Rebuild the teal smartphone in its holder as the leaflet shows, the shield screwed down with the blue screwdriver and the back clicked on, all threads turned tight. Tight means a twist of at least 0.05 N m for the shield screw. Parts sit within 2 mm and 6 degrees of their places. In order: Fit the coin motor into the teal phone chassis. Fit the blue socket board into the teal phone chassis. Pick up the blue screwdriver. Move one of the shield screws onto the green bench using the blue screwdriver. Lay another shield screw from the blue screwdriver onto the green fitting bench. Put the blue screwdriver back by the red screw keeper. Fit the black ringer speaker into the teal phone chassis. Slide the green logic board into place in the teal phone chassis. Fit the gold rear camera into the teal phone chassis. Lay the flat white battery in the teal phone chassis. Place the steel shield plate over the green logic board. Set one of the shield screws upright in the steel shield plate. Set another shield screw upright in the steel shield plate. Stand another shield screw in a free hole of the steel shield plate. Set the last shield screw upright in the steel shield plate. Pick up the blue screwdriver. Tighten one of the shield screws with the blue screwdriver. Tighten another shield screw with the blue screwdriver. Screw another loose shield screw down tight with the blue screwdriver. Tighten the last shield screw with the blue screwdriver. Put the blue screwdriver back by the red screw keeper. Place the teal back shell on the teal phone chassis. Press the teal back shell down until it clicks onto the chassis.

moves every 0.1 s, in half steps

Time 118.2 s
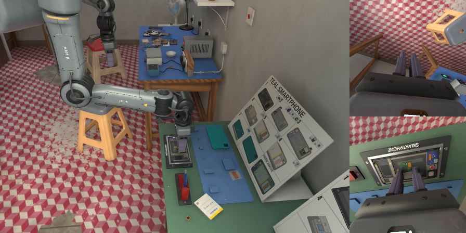C535 R513679444500600500488500599026e425607434 L420643566500600500469500595015e355546580

R500502500500500500497
R500500500
hold
hold
hold
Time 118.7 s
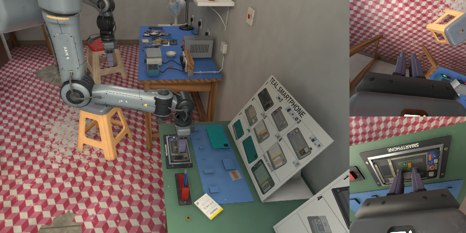C535 R513680444500600500488500599023e425607434 L420643566500600500469500595015e355546580

R500500500500500500497
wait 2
R500498500500500500496
R500496500500500500509
R500496500
R500494500
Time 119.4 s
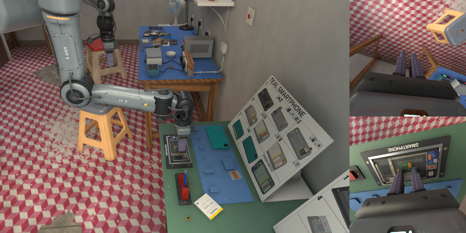C535 R513679444500600500488500599023e424607434 L420643566500600500469500595015e355546580

R500492500
R500492500
R500494500
hold
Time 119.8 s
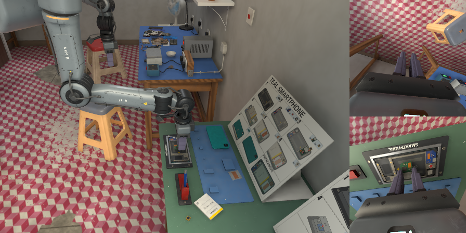C535 R513677444500600500488500599024e424607434 L420643566500600500469500595015e355546580

hold
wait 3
R497500486
R495500474
R495500468500502500500
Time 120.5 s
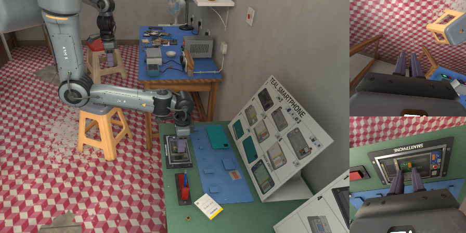C535 R512677441500600500488500599024e423607434 L420643566500600500469500595015e355546580

R496498470
R496498470
R496500470
R494500470500502500500
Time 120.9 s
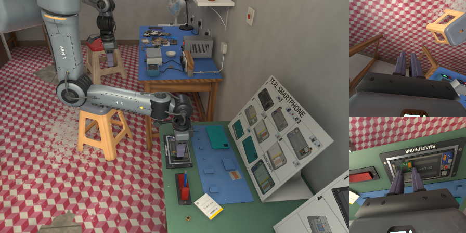C535 R511677434500600500489500599024e422607435 L420643566500600500469500595015e355546580

R495498474
R497498484
R500500494
hold
hold
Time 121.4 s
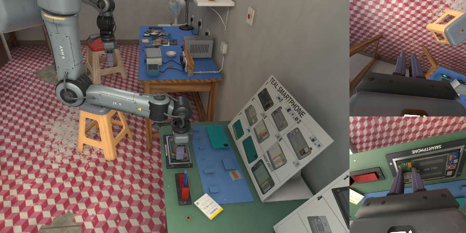C535 R511677431500600500490500599024e421607435 L420643566500600500469500595015e355546580

hold
R500506500
R500510500499500498500
R500508500
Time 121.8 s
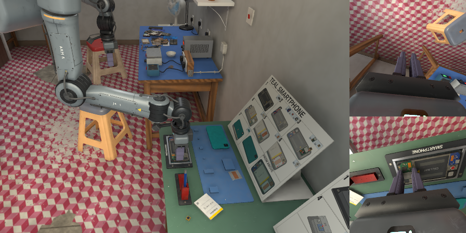C535 R511678431501600500490500599024e421607435 L420643566500600500469500595015e355546580

hold
R500500500
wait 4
R500502500
hold
hold
R500500500500500500510
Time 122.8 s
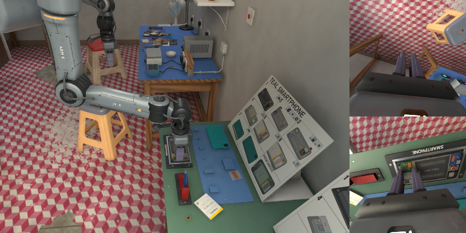C535 R511679431501600500490500599024e421607434 L420643566500600500469500595015e355546580

R500500500500500500507
hold
hold
hold
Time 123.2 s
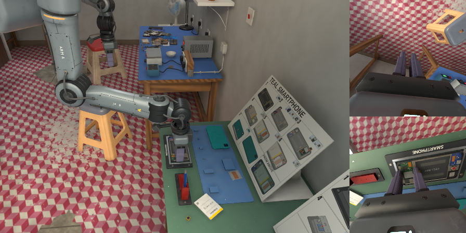C535 R511679431501600500490500599031e421607434 L420643566500600500469500595015e355546580

hold
R500498500
R500488500
R500480500
R500486500
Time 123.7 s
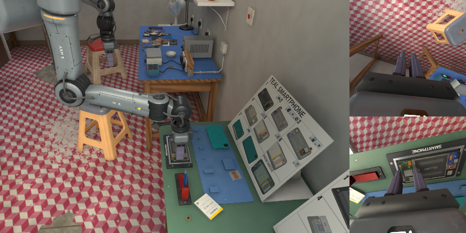C535 R511676431501600500490500599031e421607435 L420643566500600500469500595015e355546580

hold
hold
R494506502501500502497
R489512504
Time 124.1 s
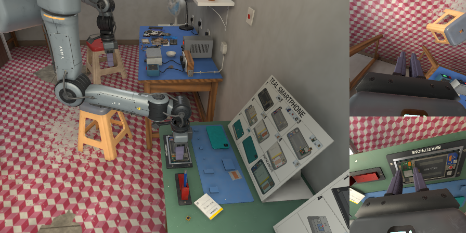C535 R510677431500600500490500599031e421607435 L420643566500600500469500595015e355546580

hold
hold
R500500500500500500497
hold
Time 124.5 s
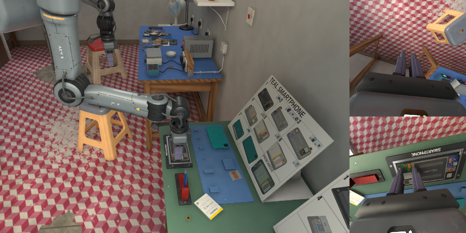C535 R509677431500600500490500599025e420607435 L420643566500600500469500595015e355546580

R500506500500500500497
R500510500
R502508499500500500497
hold
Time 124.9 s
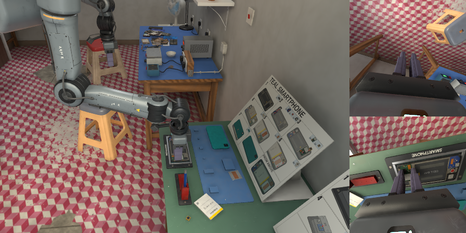C535 R509679431500600500490500599019e420607435 L420643566500600500469500595015e355546580

R501502497500500500497
R501502496
R500502494498500501497
R500504494
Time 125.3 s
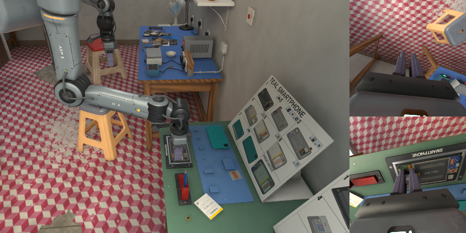C535 R509679431500600500489500599013e420607435 L420643566500600500469500595015e355546580

R501502496500500500497
hold
R501502497500500500497
hold
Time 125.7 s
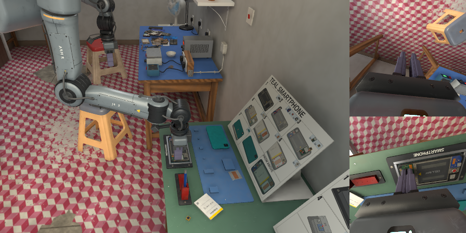C535 R509679430500600500490500599003e421607435 L420644565500600500469500595015e355546580

R500502500500500500497
hold
R498502501
hold
R498504501
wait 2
R494486496
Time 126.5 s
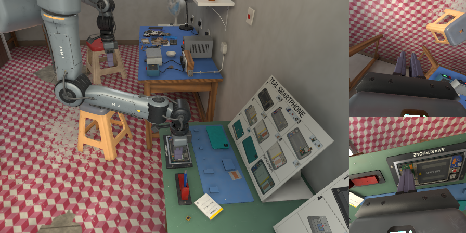C535 R509679430500600500490500599000e421607435 L420643566500600500469500595015e355546580

R489470487500498500525
R478474461500486500500
R465488436500474500500
R456496422500470500500
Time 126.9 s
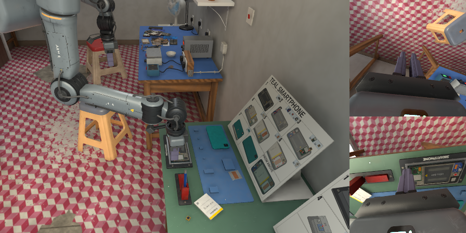C535 R505674422500600500479500598003e416607437 L420643566500600500469500595015e355546580

R455500418500470500500
R456500414500468500500
R461500412498468501500
R477500408498470501500
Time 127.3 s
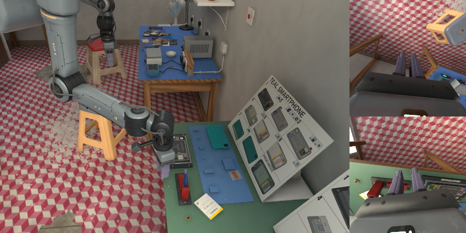C535 R495674403500600500456500590025e415606440 L420643566500600500469500595015e355546580

R495500405500470500500
R506498405500468500500
R509498404500468500500
R511500403498468501500
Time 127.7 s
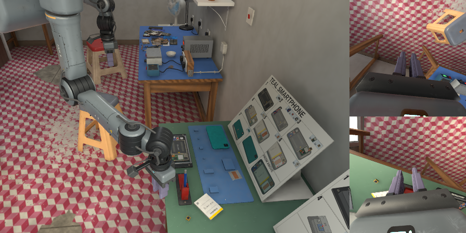C535 R495674382500600501436500577025e425607434 L420643566500600500469500595015e355546580

R520500409498468501500
R546500431500468500500
R572498458500468500500
R580498479500470500500
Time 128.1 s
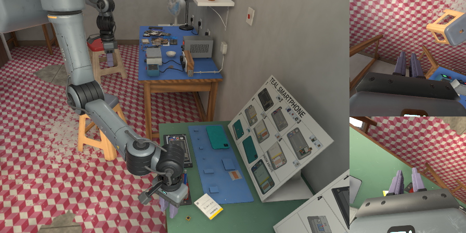C535 R504674366500600500419500558025e437605418 L420643566500600500469500595015e355546580

R571502491500474500500
R547508496500484500500
R527512499499492498500
R511510501
